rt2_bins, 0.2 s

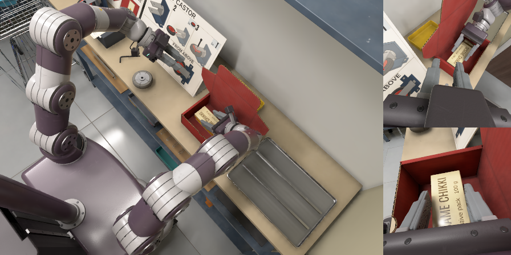R 529 -45 66, 5 82 -57, 100 -6 0, 57. L 521 130 267, 36 -74 -57, -90 -44 0, 26. Base. Camera 104 -296 1073, 31 25 -92, 71 -71 5

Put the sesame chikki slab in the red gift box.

0 128 128 125 128 128 128 127 128 128 128 128 128 128 185 128 128 128
